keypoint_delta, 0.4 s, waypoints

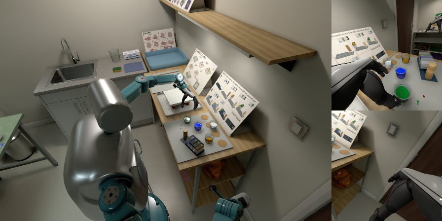R 244 805 285, -8 96 26, 96 0 29, 71, tips 15 -12 123, 16 105 124, 6 43 74. L 117 805 937, -15 85 -50, -95 0 30, 73, tips 15 -3 124, 21 -91 126, 4 -91 125. Base. Camera 1832, -4 66 75, 100 6 0

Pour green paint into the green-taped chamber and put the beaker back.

R500500500504500501496500499t500500500i500499500m500500500 L492544473496499501505499498t500500500i500500500m500500501 B500500500
